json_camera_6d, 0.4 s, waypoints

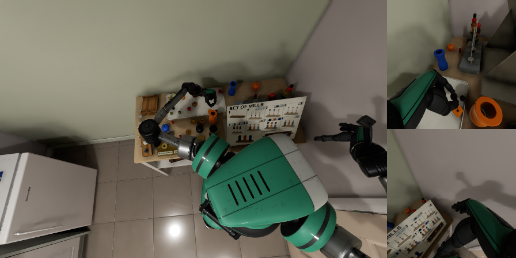R 488 12 628, -24 -10 96, 91 -37 19, 96, tips 15 -12 123, 21 106 124, 4 106 125, -13 107 122, -28 104 102. L 124 -161 1120, 34 67 66, -73 63 -26, 7, tips 15 -29 124, 16 -58 126, 7 -44 68, -10 -41 60, -21 -41 54. Base. Camera 1070, -9 -36 -93
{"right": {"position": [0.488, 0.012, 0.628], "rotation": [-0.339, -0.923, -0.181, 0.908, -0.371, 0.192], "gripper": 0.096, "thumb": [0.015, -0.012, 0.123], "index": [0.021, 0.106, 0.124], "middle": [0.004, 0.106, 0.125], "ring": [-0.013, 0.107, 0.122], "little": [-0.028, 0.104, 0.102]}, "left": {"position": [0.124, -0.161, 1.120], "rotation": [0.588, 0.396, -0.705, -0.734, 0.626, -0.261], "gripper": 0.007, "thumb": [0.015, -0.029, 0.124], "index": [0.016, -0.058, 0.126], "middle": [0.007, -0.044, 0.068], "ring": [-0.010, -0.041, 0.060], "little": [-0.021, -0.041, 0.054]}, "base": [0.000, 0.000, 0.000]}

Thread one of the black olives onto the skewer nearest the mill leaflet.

{"right": {"position": [0.488, 0.012, 0.628], "rotation": [-0.339, -0.923, -0.181, 0.908, -0.372, 0.193], "gripper": 0.096, "thumb": [0.015, -0.012, 0.123], "index": [0.021, 0.106, 0.124], "middle": [0.004, 0.106, 0.125], "ring": [-0.013, 0.107, 0.122], "little": [-0.028, 0.104, 0.102]}, "left": {"position": [0.212, -0.195, 1.088], "rotation": [0.513, 0.449, -0.732, -0.810, 0.534, -0.241], "gripper": 0.000, "thumb": [0.016, -0.034, 0.123], "index": [0.017, -0.052, 0.124], "middle": [0.007, -0.044, 0.068], "ring": [-0.010, -0.041, 0.060], "little": [-0.021, -0.040, 0.055]}, "base": [0.000, 0.000, 0.000]}
